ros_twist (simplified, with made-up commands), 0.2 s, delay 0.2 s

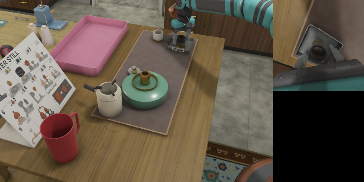R 892 -103 50, 0 0 -100, 25 97 0, 67. Base. Camera 58 835 857, 58 -44 -69, -61 -79 -1

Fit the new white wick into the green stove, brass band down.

twist: {linear: {x: 0.214, y: 0.057, z: 0.004}, angular: {x: -0.01, y: 0.02, z: 0.18}}
gripper: {position: 0.067}
cmd_vel: {linear: {x: 0.000, y: 0.000}, angular: {z: 0.00}}
